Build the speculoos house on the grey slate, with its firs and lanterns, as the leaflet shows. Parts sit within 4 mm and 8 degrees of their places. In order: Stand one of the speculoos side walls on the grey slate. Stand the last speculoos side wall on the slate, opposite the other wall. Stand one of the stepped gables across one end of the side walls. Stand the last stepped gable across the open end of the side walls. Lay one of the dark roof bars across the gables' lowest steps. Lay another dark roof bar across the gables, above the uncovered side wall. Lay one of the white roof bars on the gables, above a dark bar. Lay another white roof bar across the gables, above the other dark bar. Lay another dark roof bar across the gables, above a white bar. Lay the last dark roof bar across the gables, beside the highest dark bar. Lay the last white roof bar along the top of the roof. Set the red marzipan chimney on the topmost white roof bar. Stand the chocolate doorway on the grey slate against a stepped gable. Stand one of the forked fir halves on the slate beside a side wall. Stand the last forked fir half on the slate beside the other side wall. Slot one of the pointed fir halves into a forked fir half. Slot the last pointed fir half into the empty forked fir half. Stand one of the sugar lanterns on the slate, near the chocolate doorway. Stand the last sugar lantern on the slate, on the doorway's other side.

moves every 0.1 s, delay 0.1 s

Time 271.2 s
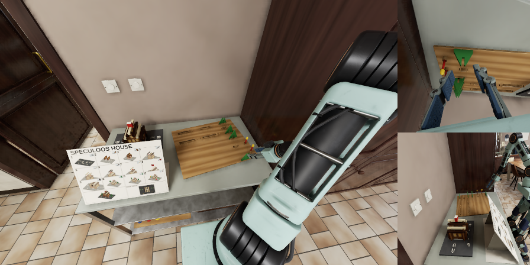C545 R578652364478582553421518441041e562518299

R499468501495485491500
R500468501494484491500
R500468502494484492500
R501469502494484493500
R501471505494484494500
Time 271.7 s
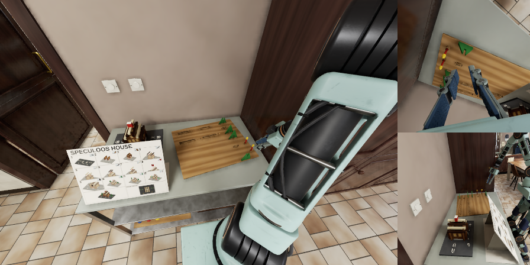C545 R578635364480590538445522419027e548510293

R501477511494484494500
R502492514494483494500
R502514514494483495500
R501529513494483496500
R501532511495483496500
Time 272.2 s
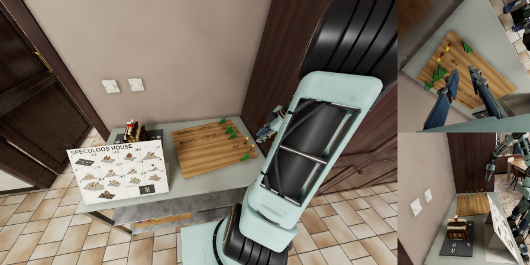C545 R579628370481596522476517405027e546512298

R500532509495482496500
R499532508495482497500
R498533507494483498500
R499532504495483498500
R497530502495484498500
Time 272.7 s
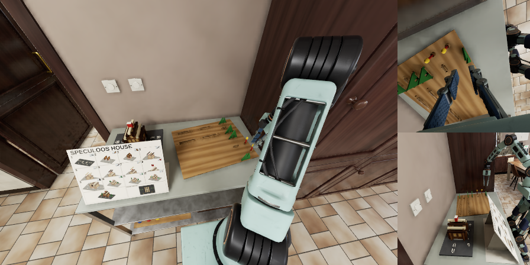C545 R579645374482598505509506401027e551523314

R497526501496486499500
R497519500497490499500
R499511499498494499500
R499505500
R500502500500499500500
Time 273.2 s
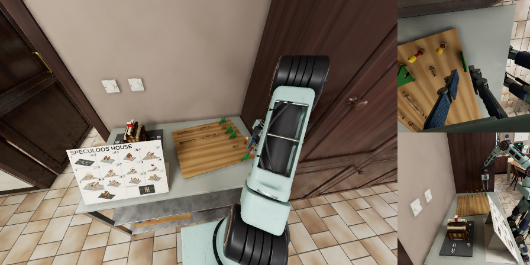C545 R577658375484598493531499405027e552531323

hold
hold
hold
R500507498
R499515497501501501500
